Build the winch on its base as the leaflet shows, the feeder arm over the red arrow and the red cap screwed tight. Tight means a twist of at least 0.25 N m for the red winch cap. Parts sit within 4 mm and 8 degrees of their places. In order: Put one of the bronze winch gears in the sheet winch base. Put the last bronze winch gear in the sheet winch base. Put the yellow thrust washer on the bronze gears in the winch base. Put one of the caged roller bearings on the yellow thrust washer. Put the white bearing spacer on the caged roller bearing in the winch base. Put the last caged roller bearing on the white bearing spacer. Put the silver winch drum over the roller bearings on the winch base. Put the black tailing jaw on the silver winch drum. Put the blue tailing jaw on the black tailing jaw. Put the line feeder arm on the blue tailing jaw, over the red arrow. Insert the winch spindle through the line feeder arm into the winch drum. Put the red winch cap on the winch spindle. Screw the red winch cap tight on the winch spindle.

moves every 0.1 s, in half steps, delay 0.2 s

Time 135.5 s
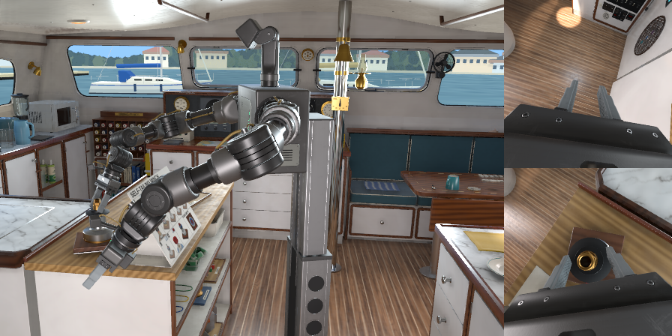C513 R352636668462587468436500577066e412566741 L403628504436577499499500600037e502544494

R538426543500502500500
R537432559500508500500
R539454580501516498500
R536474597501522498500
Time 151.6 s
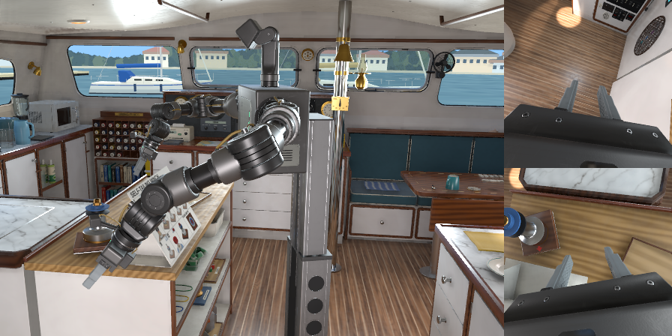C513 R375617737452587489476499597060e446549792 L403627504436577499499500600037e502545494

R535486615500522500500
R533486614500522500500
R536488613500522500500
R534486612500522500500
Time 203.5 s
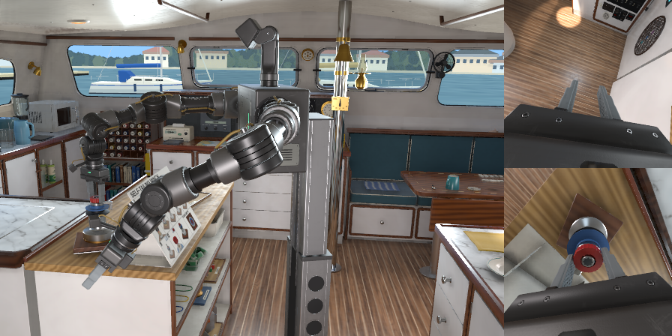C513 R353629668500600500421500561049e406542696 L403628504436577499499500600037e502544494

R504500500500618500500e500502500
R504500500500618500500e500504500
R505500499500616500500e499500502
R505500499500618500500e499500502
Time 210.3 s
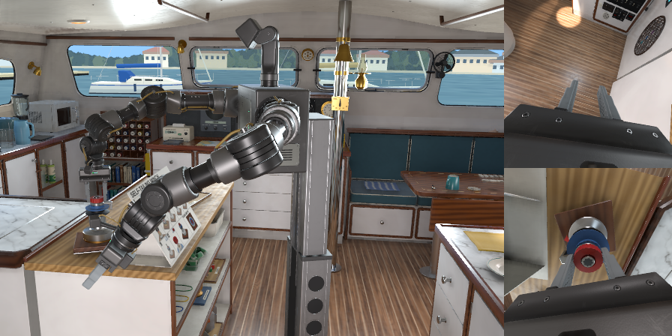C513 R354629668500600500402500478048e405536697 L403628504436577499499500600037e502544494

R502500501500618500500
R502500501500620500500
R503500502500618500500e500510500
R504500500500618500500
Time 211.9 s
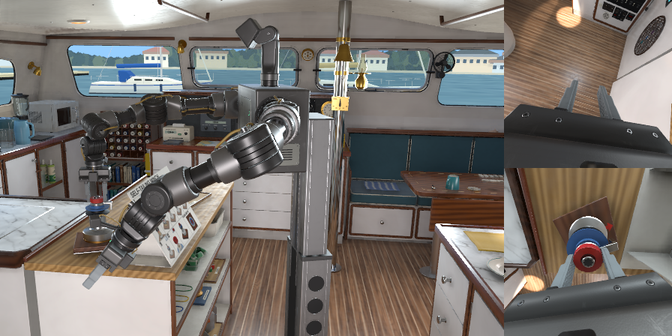C513 R353629669500600501600500504048e406543696 L403628504436577499499500600037e502544494

R502500497500618500500e501500498
R502500497500618500500e500498500
R502500497500618500500
R502500497500618500500e501504498
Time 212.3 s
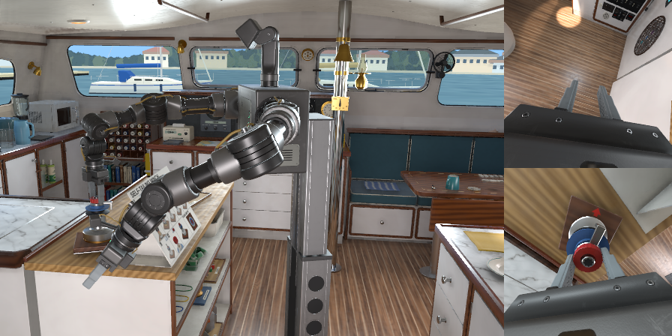C513 R354629669500600500570500428048e406543696 L403627504436577499499500600037e502544494

R502500497500616500500e500500500
R501500498500618500500
R501500498500592500500 L500500500
R501500498500548500500
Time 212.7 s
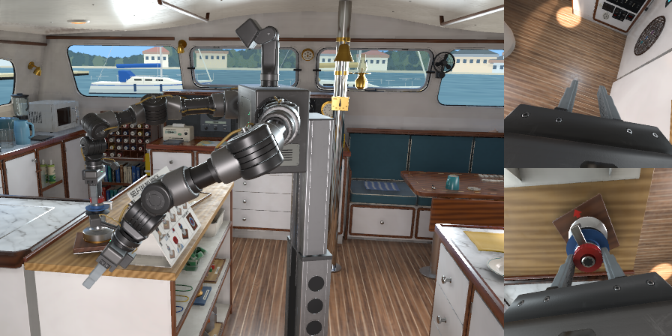C513 R354629669500600500493500400048e406543696 L403627504436577499499500600037e502544494

hold
hold
hold
R501500498500498500514
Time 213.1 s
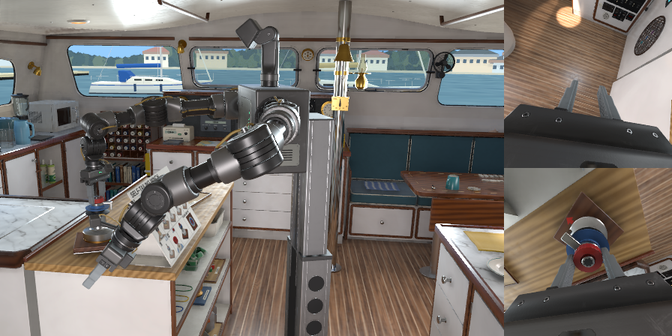C513 R354629669500600500462500408048e406545695 L403627504436577499499500600037e502544494

hold
hold
hold
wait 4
R499500502500476500500
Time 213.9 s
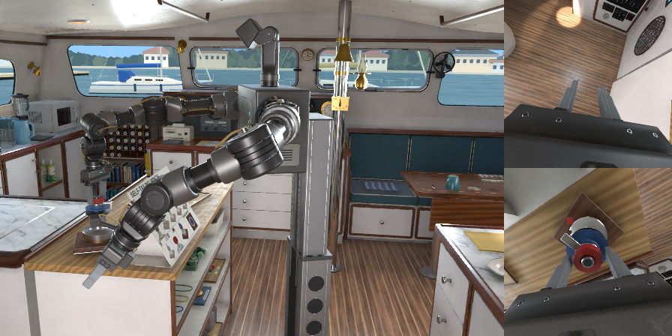C513 R354629668500600500463500407062e406545695 L403627504436577499499500600037e502544494

R499500502500432500500
R499498502500396500500e497474512
R502498501500384500500
R503498502500384500500
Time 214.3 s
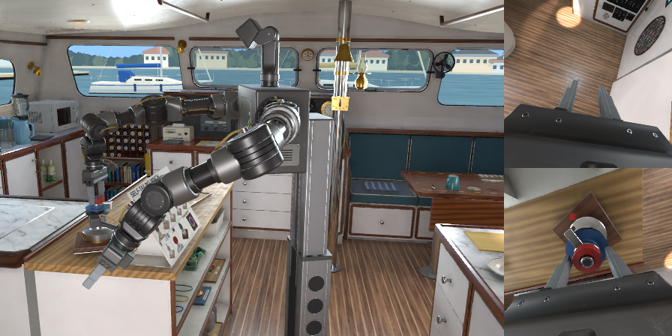C513 R354629668500600500493500400062e406544695 L403627504436577499499500600037e502544494

R500498500498382499500
R499500502500382500500
R500500500500382500500e502496497
R500500500500384500500
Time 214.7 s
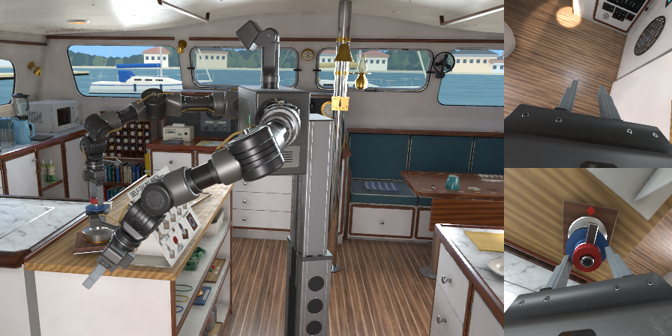C513 R354629668501600500569500428062e406539697 L403627504436577499499500600037e502545494

R500500500500384500500e501506498
R502502501500384500500
R502500501500384500500e496504502
R499498502500384500500
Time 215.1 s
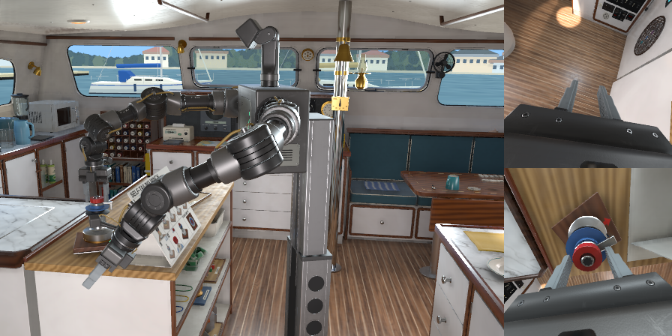C513 R354629668500600500600500503062e406538696 L403628504436577499499500600037e502544494

R500500500498382499500e498504499
R500500500500382500500
R500502500500384500500e498502499
R500498500500382500500e498502499
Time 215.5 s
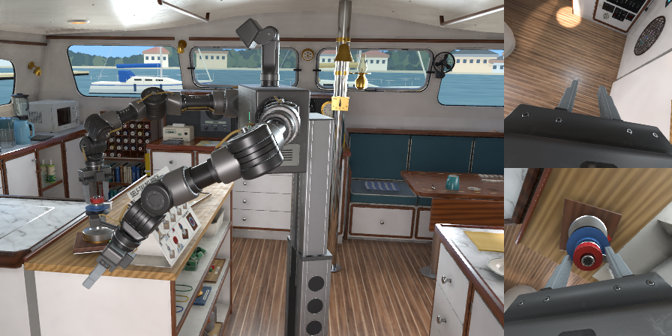C513 R354629668501600500565500576062e406538697 L403627504436577499499500600037e502544494

R502500501500384500500e501504503
R500500500500384500500e499500502
R500500500500382500500e497500501 Le501502503
R500500500498382499500e500500500
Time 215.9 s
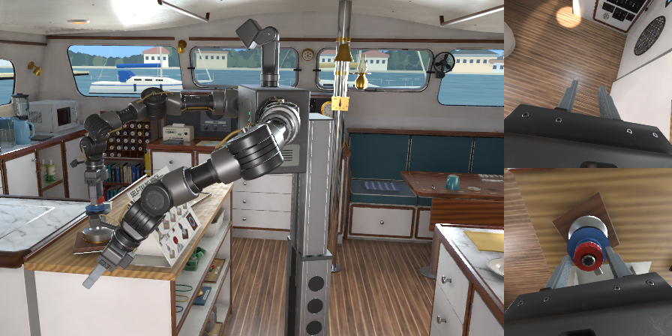C513 R354629668500600501488500599062e406538697 L403627504436577499499500600037e502544494

R497496501498382499500e498498499
R502504501500382500500e502502501 L502504501
R500498500499384502500e500496507
R500498500500384500500e499496502
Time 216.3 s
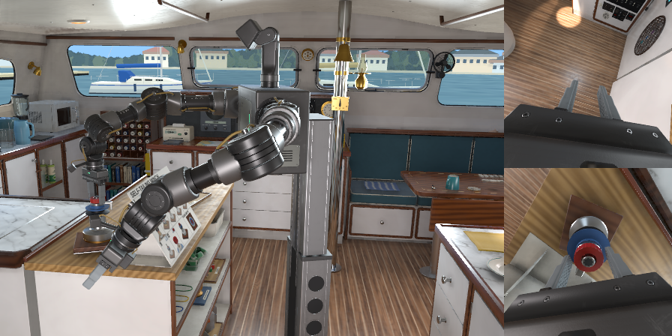C513 R354630668500600500418500557062e406538697 L403628504436577499499500600037e502545494

R502502501500384500500e500498500 Le498500499
R500498500500408500495
R500498500500452500500
R502504501500486500495
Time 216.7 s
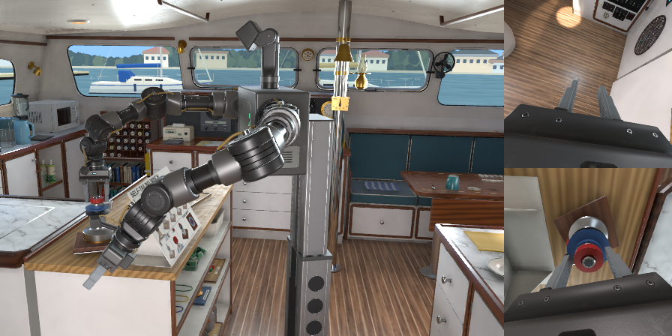C513 R354629668500600500402500479062e406538697 L403627504436577499499500600037e503545494

hold
R499498502500502500495
hold
R502500501500500500495
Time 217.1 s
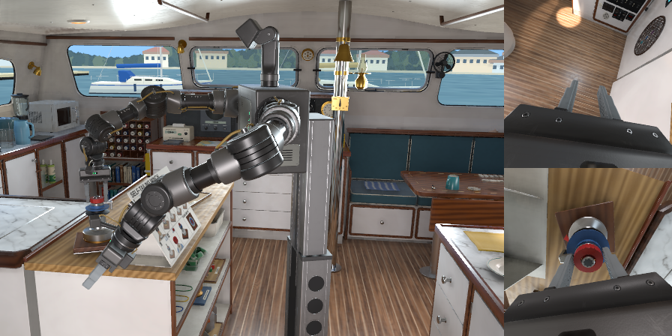C513 R354629668500600500406500467049e406536697 L403628504436577499499500600037e502544494

hold
R502500501500524500495
R502500501500570500500
R502500501500604500500
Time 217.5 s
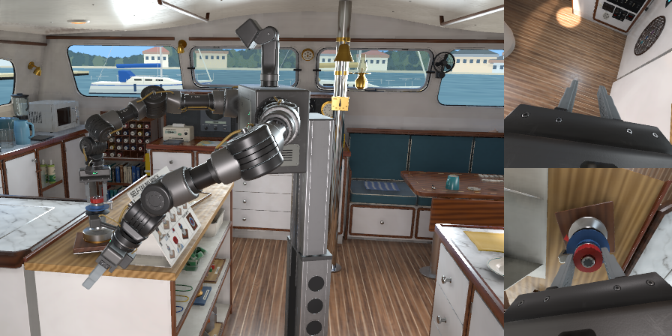C513 R354629668500600500405500468048e405536697 L403628504436577499499500600037e502544494

R502500501500618500500
R502500501500616500500
R503500502500616500500
R503500502500616500500e502512497
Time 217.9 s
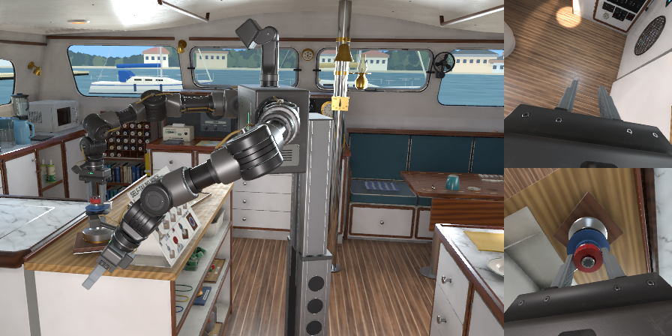C513 R353629668500600500408500539048e406540697 L403628504436577499499500600037e502544494

R504500500500618500500e501504498
R504500500500618500500e501500498
R504500500500616500500
R505500499500616500500e500500500
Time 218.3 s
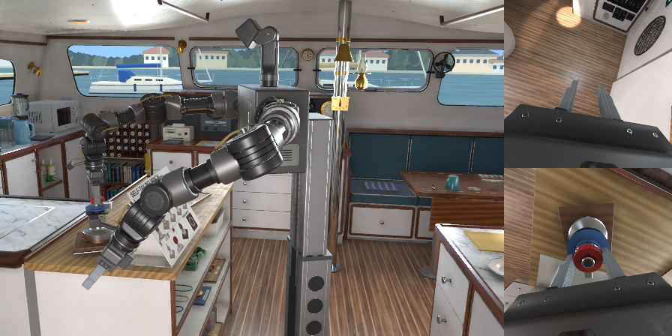C513 R353629668500600500467500594048e406543696 L403628504436577499499500600037e502544494

R505500499500618500500e501498503
R505500499498616499500e497496505
R505500496498616499500e500500500 L503498499
R505500496498618499500e500502500
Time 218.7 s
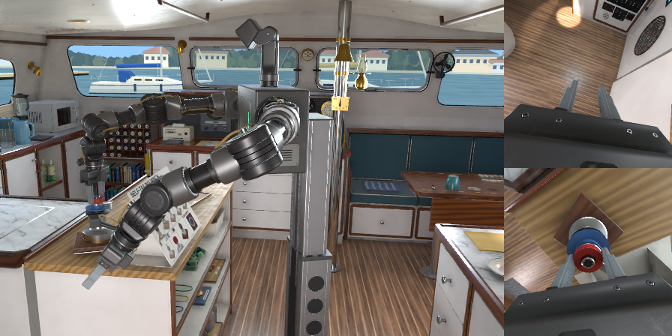C513 R353629669500600501547500588048e406543696 L403628504436577499499500600037e502544494

R505500496500618500500e501500498
R503500495500616500500e501498498
R503500495500616500500
R503500495498616499500e501504498
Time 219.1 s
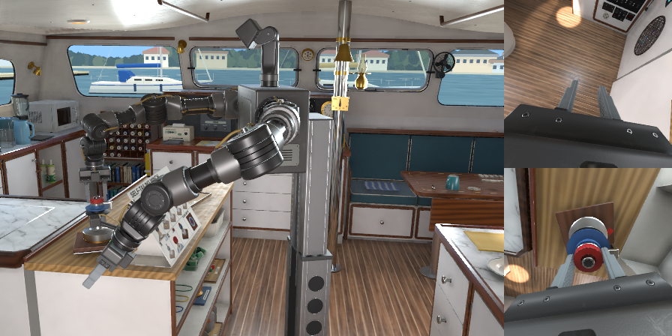C513 R353629669500600501597500524049e406543696 L403627504436577499499500600037e502544494

R502500497497618501500e499500506
R502500497499616502500e498496508 Le499500497
R500500496500618500500e500496500
R500500496500616500500
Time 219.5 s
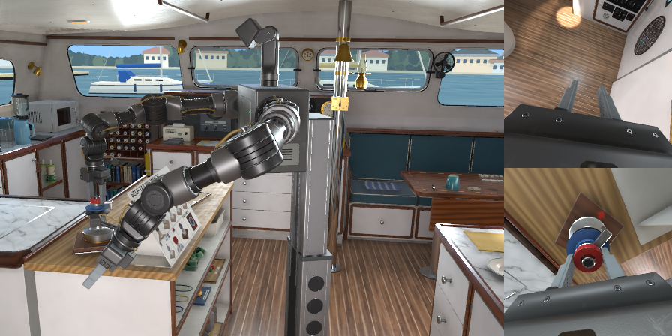C513 R354630669500600500583500444048e406543695 L403627504436577499499500600037e502544494

R501500498500616500500e500502500 L498498499
R501500498500618500500e501498503
R499500497499616502500
R501500498500592500500
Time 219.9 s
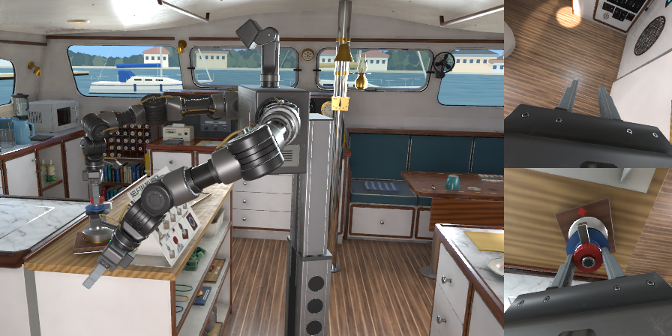C513 R354630669501600500515500401048e406544695 L403627504436577499499500600037e502545494

R501500498500548500500
hold
hold
R500500500500502500514
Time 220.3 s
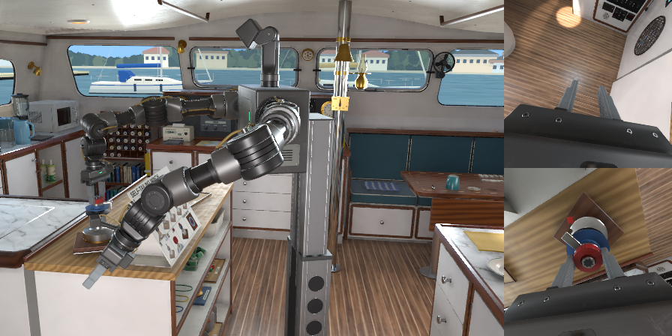C513 R354630668500600500464500407048e406545695 L403628504436577499499500600037e502544494

hold
hold
hold
R500500500500494500500
R500500500500456500500
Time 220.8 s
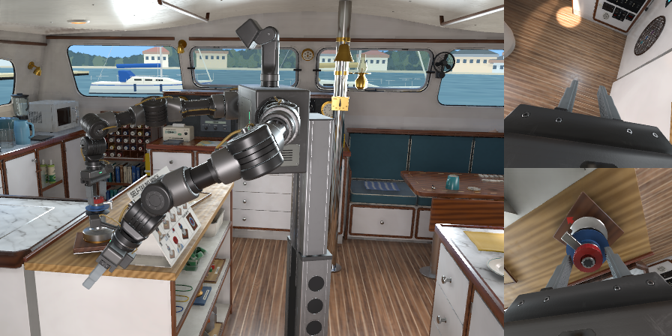C513 R354630668500600500464500407062e406545695 L403628504436577499499500600037e502544494

R500500500500416500500
R499498502500394500500e498474511
R499498502498396499495
R502498501498432499500
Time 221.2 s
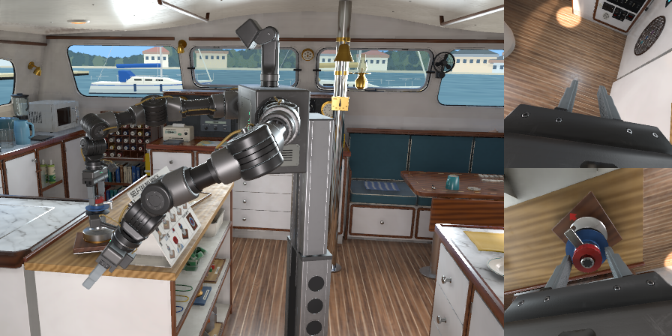C513 R354630668500600500492500400062e406544695 L403628504436577499499500600037e502544494

hold
R500500500500496500495
hold
R500500500500500500495
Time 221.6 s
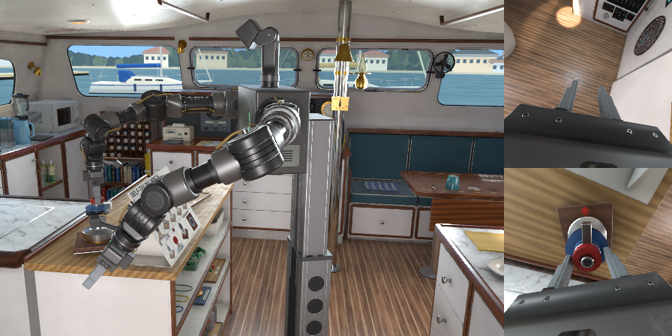C513 R354629668501600500541499409057e406540697 L403628504436577499499500600037e502545494

hold
R503500499500502500495
hold
R502500497500500500495
R503500499500504500500
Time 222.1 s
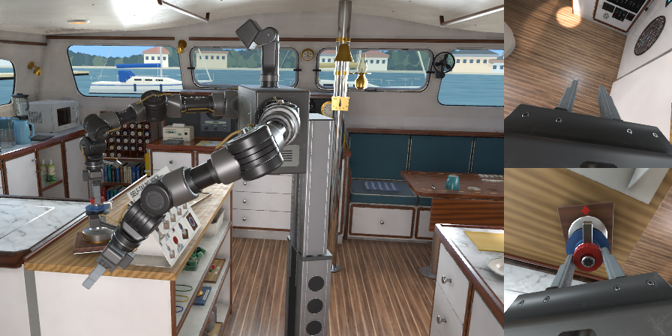C513 R353629669500600500541500409049e406540697 L403628504436577499499500600037e502545494

R503500499500516500500
R501500498500528500500
R502500497500524500500 L503500499
R503500499500514500500 L500500500
hold
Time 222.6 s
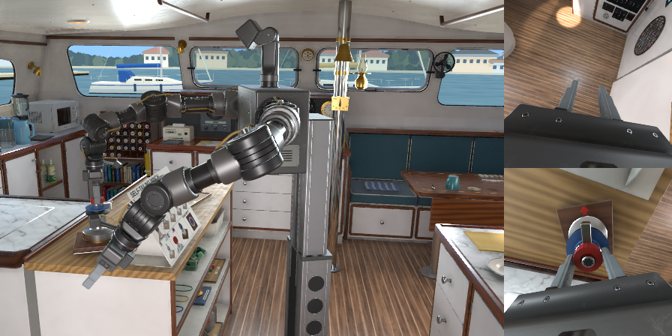C513 R353629669500600500533500406049e406541697 L403628504436577499499500600037e502545494

R503500499498502499505
hold
hold
R503500499498524499500
R503500499498544499500
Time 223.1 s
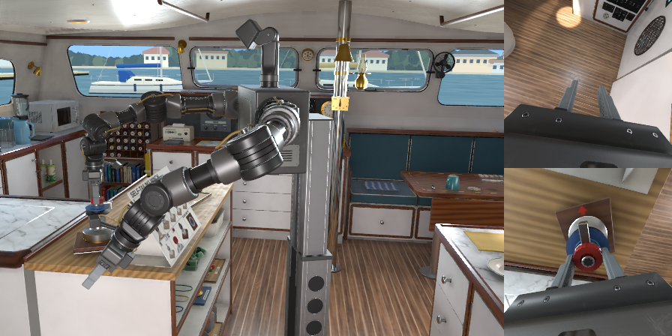C513 R353629669500600500528500404048e406541697 L403628504436577499499500600037e502545494

R503500499500536500500
R503500499501518498505
hold
hold
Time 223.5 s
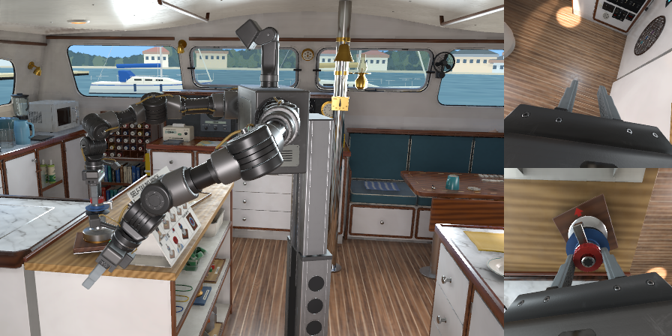C513 R353630669500600500510500400048e406542697 L403628504436577499499500600037e502545494

R501500498500504500522
hold
hold
hold
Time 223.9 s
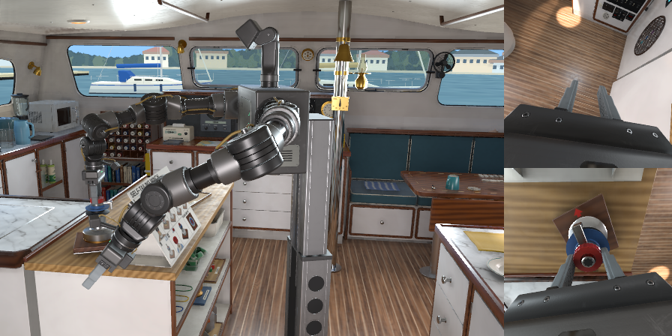C513 R354630669500600500508500400048e406543696 L403628504436577499499500600037e502545494

hold
hold
R501496503
R502476501
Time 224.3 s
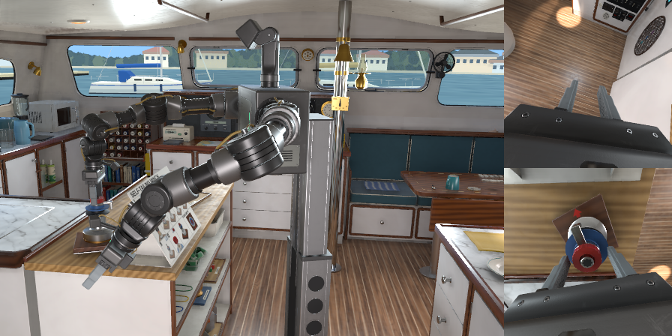C513 R354630668500600500507500400070e406543696 L403628504436577499499500600037e502545494

R502452501
R508434502e494446526
R519430507e494436545
R540436514e496434570 L502498501
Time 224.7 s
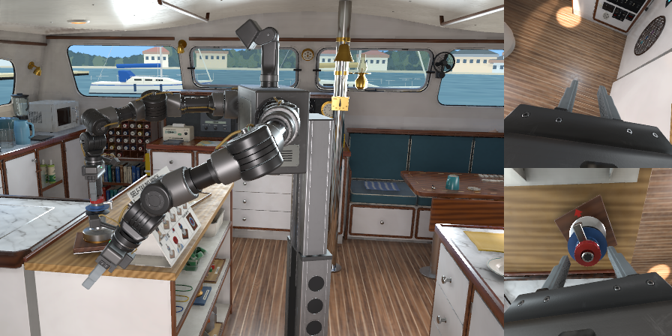C513 R354623668500600500507500400070e405540697 L403628504436577499499500600037e502545494

R560448521e501434582
R565458524e505444579
R558466520e508456562
R540478512e507468539
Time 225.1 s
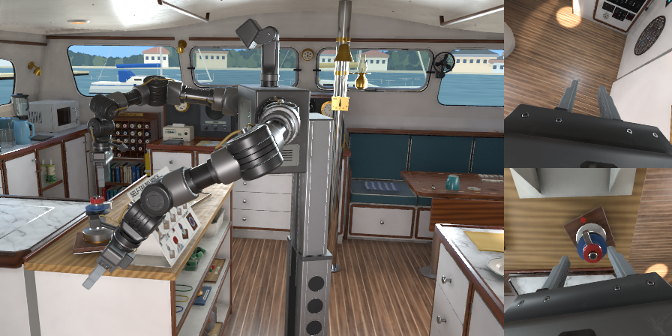C513 R363611671500600500507500400070e405526710 L403628504436577499499500600037e502544494

R525488505e505480519
Re503488506
hold
R500500500
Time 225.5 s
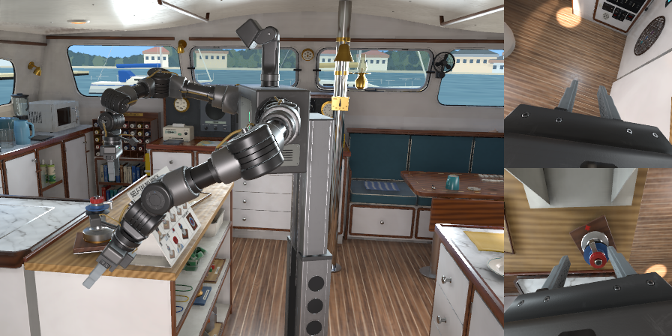C513 R370607674500600500507500400070e406519719 L403627504436577499499500600037e502544494

hold
hold
hold
hold
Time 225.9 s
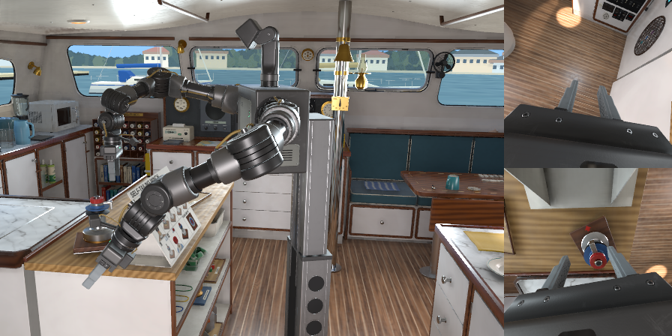C513 R370607674500600500507500400070e406518719 L403627504436577499499500600037e502544494

hold
hold
hold
hold
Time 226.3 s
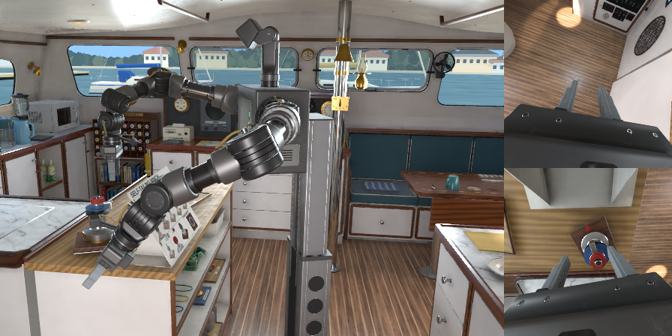C513 R370607673500600500507500400070e406518719 L403628504436577499499500600037e502544494

hold
hold
hold
hold
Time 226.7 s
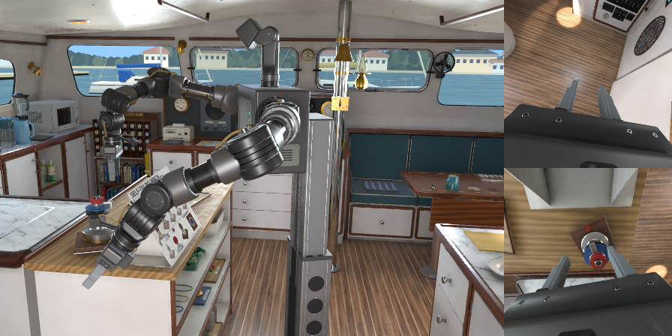C513 R370607673500600500507500400070e406518719 L403628504436577499499500600037e502544494

done
